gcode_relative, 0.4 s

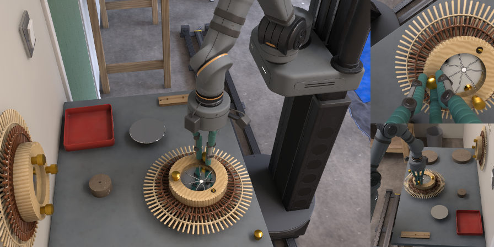R 378 334 102, 0 1 -100, -18 98 1, 20. Camera 544 1011 886, -12 -71 -69, -99 16 0

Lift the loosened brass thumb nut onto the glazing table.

G91 G1 X0.0 Y0.0 Z0.0 A-0.2 B-0.2 C51.4 S11.4
